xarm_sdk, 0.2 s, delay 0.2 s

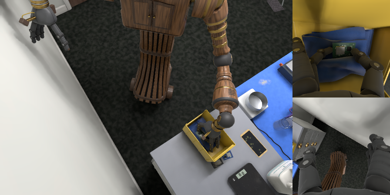R 418 -371 482, 42 2 -91, -18 -98 -11, 126, tips 0 -75 145, 23 74 147, 0 74 147, -23 74 147. L 570 398 38, 19 -18 -97, -67 -74 0, 46, tips 0 35 144, 23 -94 137, 0 -29 145, -23 -97 134. Camera 817 116 1180, -33 -7 -94, -21 98 0
right.set_servo_cartesian([418.2, -371.0, 482.2, -173.1, -24.1, -13.5])
right.set_gripper_position(850)
right.move_thumb(0.0, -75.3, 145.1)
right.move_index(23.0, 73.7, 146.7)
right.move_middle(0.0, 73.7, 146.7)
right.move_ring(-23.0, 73.7, 146.7)
left.set_servo_cartesian([570.0, 397.5, 37.6, 179.9, -15.0, -42.3])
left.set_gripper_position(308)
left.move_thumb(0.0, 34.9, 144.1)
left.move_index(23.0, -93.9, 136.6)
left.move_middle(0.0, -28.6, 145.0)
left.move_ring(-23.0, -97.0, 133.7)

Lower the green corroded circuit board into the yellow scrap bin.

right.set_servo_cartesian([418.3, -370.9, 482.2, -173.1, -24.0, -13.5])
right.move_index(23.0, 73.6, 146.8)
right.move_middle(0.0, 73.6, 146.8)
right.move_ring(-23.0, 73.6, 146.8)
left.set_servo_cartesian([570.3, 397.5, 40.3, 180.0, -15.0, -42.3])
left.set_gripper_position(319)
left.move_thumb(0.0, 34.2, 145.2)
left.move_index(23.0, -97.1, 134.2)
left.move_middle(0.0, -32.8, 146.7)
left.move_ring(-23.0, -93.3, 136.4)
